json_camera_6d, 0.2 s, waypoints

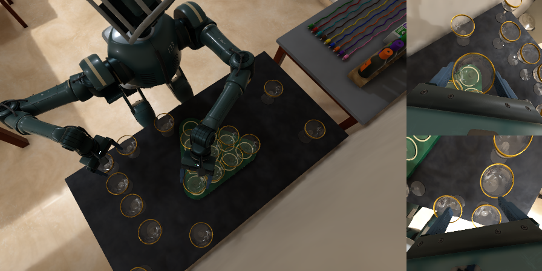R -357 99 897, 22 42 88, -40 86 -31, 104. L -30 170 838, -14 80 58, -97 -21 6, 85. Base. Camera 1044, 1 -33 -94
{"right": {"position": [-0.357, 0.099, 0.897], "rotation": [0.888, 0.285, -0.359, -0.402, 0.863, -0.308], "gripper": 0.104}, "left": {"position": [-0.030, 0.170, 0.838], "rotation": [-0.171, 0.553, -0.815, -0.975, -0.215, 0.059], "gripper": 0.085}, "base": [0.000, 0.000, 0.000]}

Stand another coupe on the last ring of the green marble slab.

{"right": {"position": [-0.416, 0.094, 0.898], "rotation": [0.887, 0.284, -0.365, -0.402, 0.865, -0.302], "gripper": 0.104}, "left": {"position": [-0.029, 0.176, 0.859], "rotation": [-0.172, 0.554, -0.815, -0.975, -0.215, 0.059], "gripper": 0.082}, "base": [-0.001, 0.000, 0.000]}
